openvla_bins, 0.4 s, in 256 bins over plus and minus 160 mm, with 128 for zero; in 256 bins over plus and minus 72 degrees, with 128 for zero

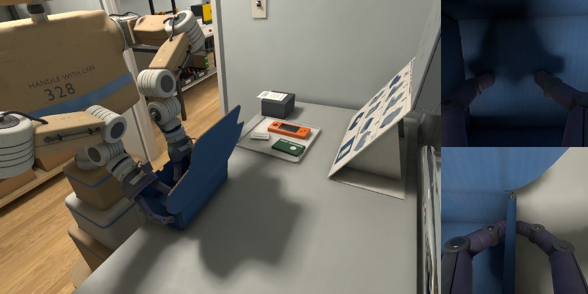R -119 171 635, 71 71 -1, -51 50 -70, 3, tips 0 -14 145, 0 6 143. L -80 102 785, 30 86 41, -50 51 -70, 47, tips 0 32 145, 0 -32 146. Base. Camera 525, -8 -83 -54

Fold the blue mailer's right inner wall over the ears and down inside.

129 135 134 119 128 130 1 128 120 132 128 137 135 128 128 128 128 128 128 117 128 128 128 128 128 128 128 128 128
